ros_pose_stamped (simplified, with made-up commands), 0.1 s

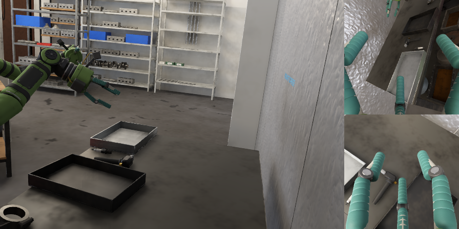R 480 -426 266, 84 -28 -47, 6 -80 60, 56. L 487 89 324, -21 -97 -12, -94 23 -26, 102. Camera 101 -1397 482, 52 82 -25, 85 -52 9
right_pose: {position: {x: 0.4804, y: -0.4258, z: 0.2659}, orientation: {x: 0.837, y: 0.178, z: 0.446, w: 0.262}}
right_gripper: {position: 0.0563}
left_pose: {position: {x: 0.4869, y: 0.0892, z: 0.3243}, orientation: {x: 0.389, y: -0.638, z: 0.482, w: 0.456}}
left_gripper: {position: 0.1020}

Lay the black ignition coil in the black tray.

right_pose: {position: {x: 0.4923, y: -0.4205, z: 0.2379}, orientation: {x: 0.852, y: 0.221, z: 0.372, w: 0.293}}
left_pose: {position: {x: 0.4871, y: 0.0893, z: 0.3242}, orientation: {x: 0.389, y: -0.638, z: 0.482, w: 0.457}}
